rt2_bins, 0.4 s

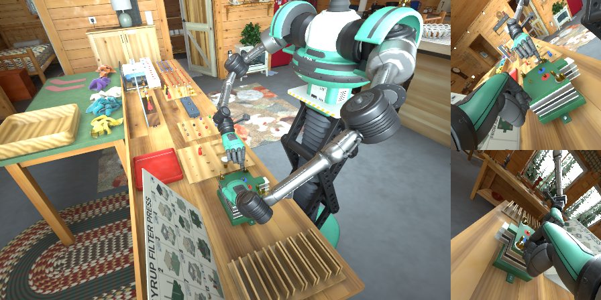R 387 13 113, 5 34 -94, 9 93 34, 0, tips 21 44 80, 17 51 126, 6 43 75, -10 40 66, -22 39 60. L 483 166 111, -4 -34 -94, 9 93 -34, 0, tips 21 -44 80, 18 -47 124, 7 -44 74, -10 -40 66, -22 -38 60. Base. Camera 736 661 719, -33 -74 -58, -90 44 -5

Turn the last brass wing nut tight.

0 128 128 128 128 128 128 255 128 128 128 128 128 128 128 128 128 128 128 128 128 128 128 129 128 128 127 129 119 255 128 128 128 127 126 128 128 128 128 128 128 128 128 128 128 128 128 128
